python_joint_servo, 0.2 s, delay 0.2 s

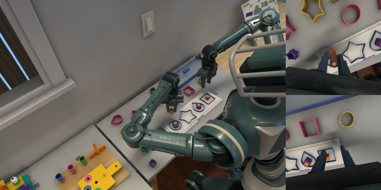R joints 130 38 -127 120 -66 68 67, 378 -154 77, -1 0 -100, 0 -100 0, 40. L joints 87 38 -77 117 93 -101 38, 382 117 79, 0 0 -100, -66 -75 0, 24. Torso joints 262. Base. Camera -140 649 963, 57 -40 -71, -66 -75 -10
right.servo_j([2.268, 0.658, -2.216, 2.090, -1.155, 1.180, 1.173])
right.gripper.move(0.040)
left.servo_j([1.515, 0.655, -1.337, 2.041, 1.620, -1.768, 0.663])
left.gripper.move(0.024)
torso.move(0.262)
base.move(0.000, 0.000, 0.000)

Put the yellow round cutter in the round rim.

right.servo_j([2.118, 0.759, -2.167, 1.876, -1.243, 1.280, 0.954])
right.gripper.move(0.058)
left.servo_j([1.543, 0.496, -1.394, 2.121, 1.644, -1.715, 0.702])
left.gripper.move(0.020)
torso.move(0.263)
